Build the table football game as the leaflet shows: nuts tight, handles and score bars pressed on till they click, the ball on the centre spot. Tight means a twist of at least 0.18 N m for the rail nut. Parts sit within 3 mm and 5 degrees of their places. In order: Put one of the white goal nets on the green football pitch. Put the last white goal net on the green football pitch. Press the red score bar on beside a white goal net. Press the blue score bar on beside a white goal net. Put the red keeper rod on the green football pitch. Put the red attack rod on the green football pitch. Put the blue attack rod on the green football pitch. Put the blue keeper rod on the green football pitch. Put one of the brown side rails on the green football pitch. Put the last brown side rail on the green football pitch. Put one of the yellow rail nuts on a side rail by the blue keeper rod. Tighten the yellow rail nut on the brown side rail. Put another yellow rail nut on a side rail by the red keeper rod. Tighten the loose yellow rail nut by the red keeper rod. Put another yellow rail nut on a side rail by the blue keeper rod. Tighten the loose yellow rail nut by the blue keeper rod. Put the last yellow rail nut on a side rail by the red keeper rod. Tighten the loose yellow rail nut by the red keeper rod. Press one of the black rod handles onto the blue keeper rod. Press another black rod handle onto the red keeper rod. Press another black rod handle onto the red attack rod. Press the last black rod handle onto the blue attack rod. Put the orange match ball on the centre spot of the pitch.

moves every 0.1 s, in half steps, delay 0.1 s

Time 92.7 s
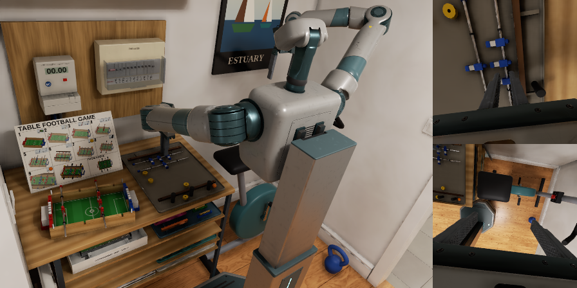C533 R599636632500600500582500557128e675551596 L466759617500600500443500582022e461661537

hold
hold
hold
hold
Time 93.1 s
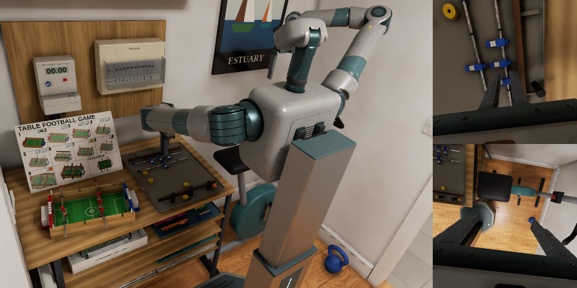C533 R599636632500600500582500557128e675551596 L466759617500600500443500582022e461661537

hold
hold
hold
hold
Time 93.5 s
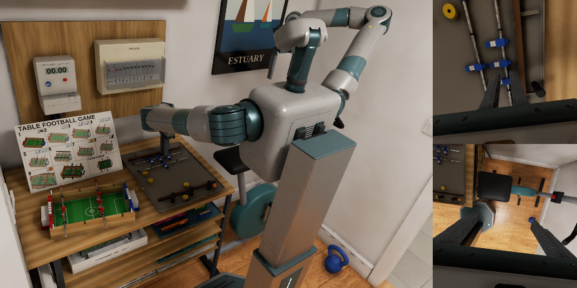C533 R599636632500600500582500557128e675551596 L466759617500600500443500582022e461661537

hold
L494504499
L490510500
L492520499
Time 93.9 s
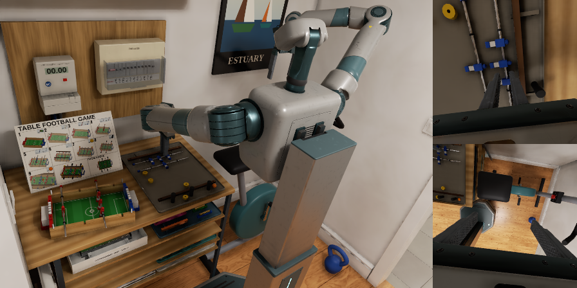C533 R599636632500600500582500557128e675551596 L465759617500600500443500582022e461661537

L494526499
L498528498
L500524498
hold
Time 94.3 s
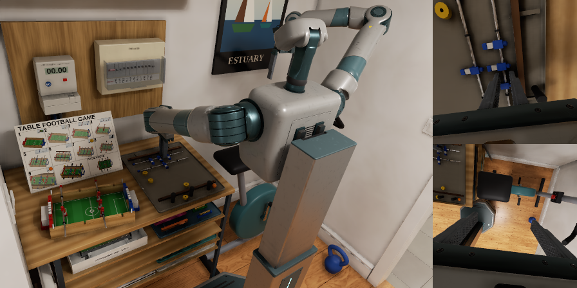C533 R599636632500600500582500557128e675551596 L464764618501600500443500582022e464664538

L499506496
hold
L499498496500502502478
hold
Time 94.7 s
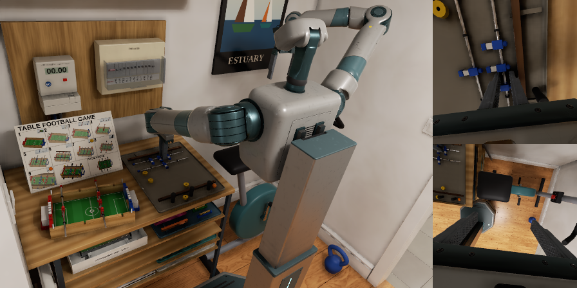C533 R599636632500600500582500557128e675551596 L464765618500600500443500582022e466665539

hold
hold
hold
hold
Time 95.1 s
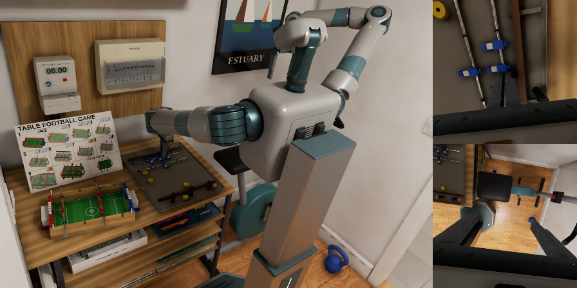C533 R599636632500600500582500557128e675551596 L464765618500600500444500583005e466665539

hold
hold
L499498494
hold
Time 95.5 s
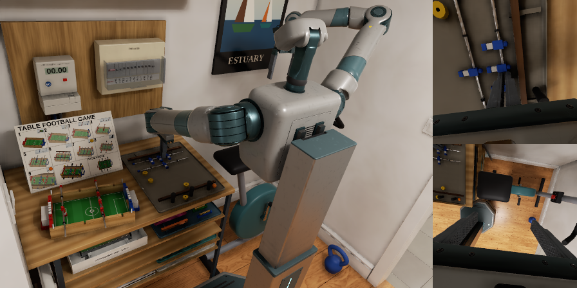C533 R599636632500600500582500557128e675551596 L464765618500600500444500583005e466665539

hold
hold
hold
hold
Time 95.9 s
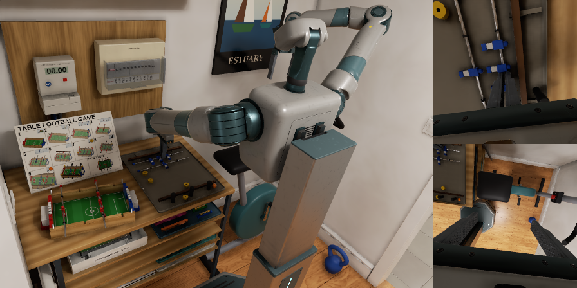C533 R599636632500600500582500557128e675551596 L464765618500600500444500583005e465665538

hold
hold
hold
hold
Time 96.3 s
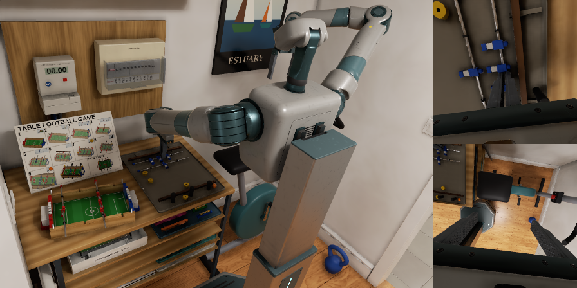C533 R599636632500600500582500557128e675551596 L464765618500600500444500583005e465665538

hold
L499496496
hold
L499494496
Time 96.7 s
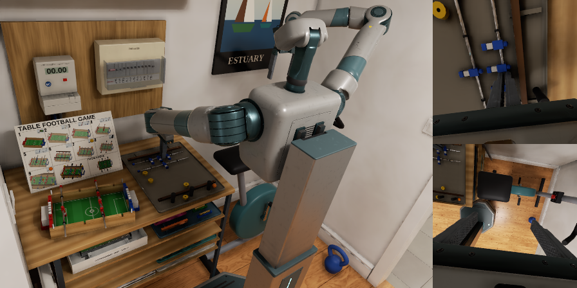C533 R599636632500600500582500557128e675551596 L464765618500600500444500583005e465665538

L499480496
L499462496e484478498
L499434492502498498500e463462494
L494414485500496498500
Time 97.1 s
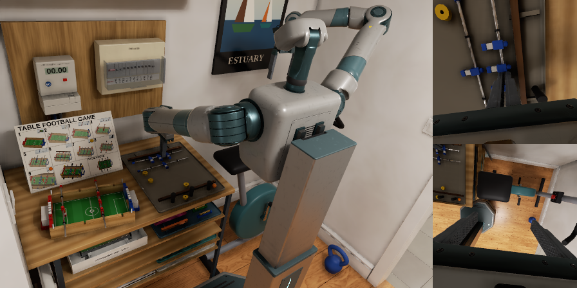C533 R599636632500600500582500557128e675551596 L464762617499600500444499583005e464663538

L476404459500486498500
L457408430500476498500
L436420399500466498500
L423432378500458498500e396460387
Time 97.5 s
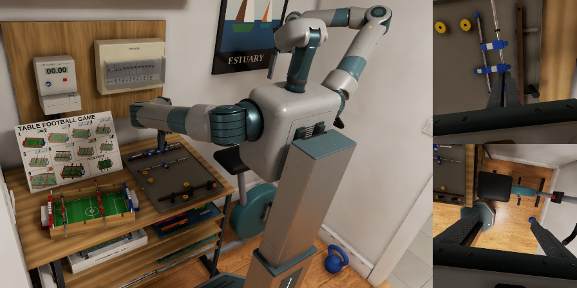C533 R599636632500600500582500557128e675551596 L460748611500600501437499577005e452655531

L414446363498452498500e404466375
L411458356498450498500e413468368
L409466354498450498500
L409474354498448498500
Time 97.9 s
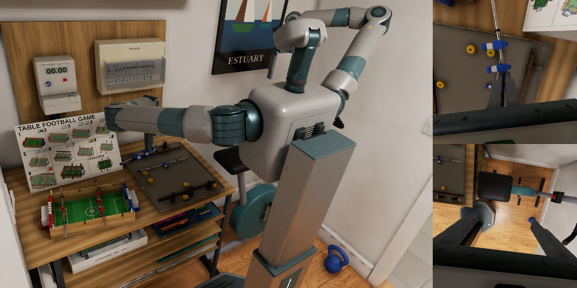C533 R599636632500600500582500557128e676552596 L448740593500600501421499561005e435649510

L406480353498448498500
L406486353498448498500
L406490353500448500500e465478362
L409492354500448500500
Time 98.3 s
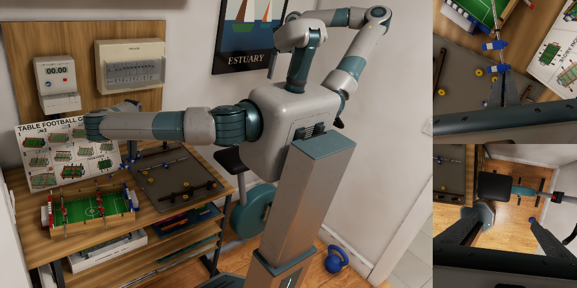C533 R599636632500600500582500557128e676552596 L431736566500600501405500532005e425646486

L409498354500448500500
L409502356498450498500
L409508356498450498500
L409514356498450500500
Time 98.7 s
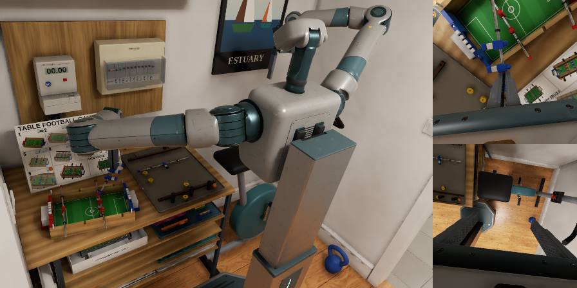C533 R599636632500600500582500557128e675552597 L416736543500600501400500503005e421642464

L409522356500448500500e506480396
L411530358500450500500
L417542371500454500500
L430554387498460502500
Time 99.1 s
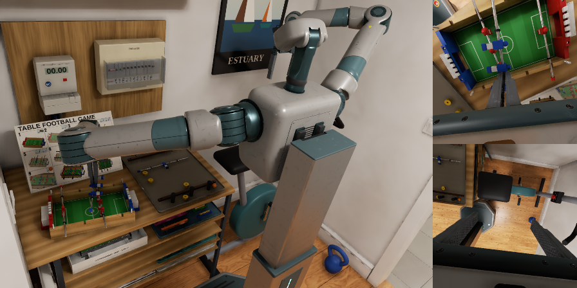C533 R599636632500600500582500557128e675551597 L401741520501600501403501475005e422640445

L449554421498472502500
L470548452498482502500
L486530478
hold
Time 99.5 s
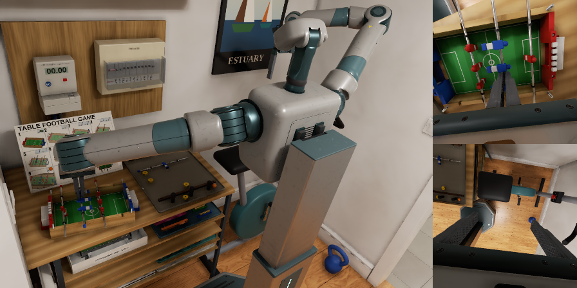C533 R599636632500600500582500557128e675551597 L392750507500600500408501460005e423641439

L501504496
hold
hold
hold
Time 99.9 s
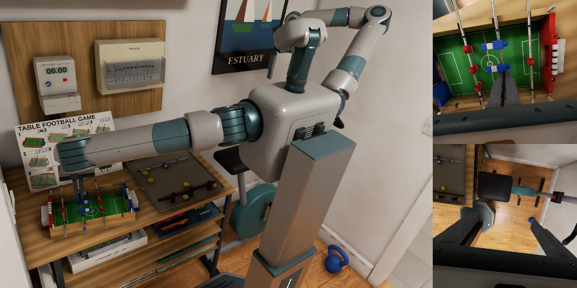C533 R599636632500600500582500557128e675551597 L392751506500600500409500459005e424642439

hold
hold
L504496501
L505496503
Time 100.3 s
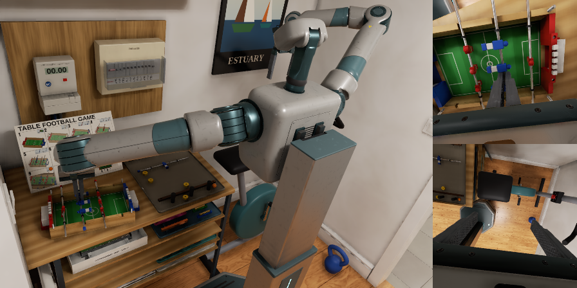C533 R599636632500600500582500557128e675551597 L392751506500600500409500459005e424642439

hold
hold
hold
hold
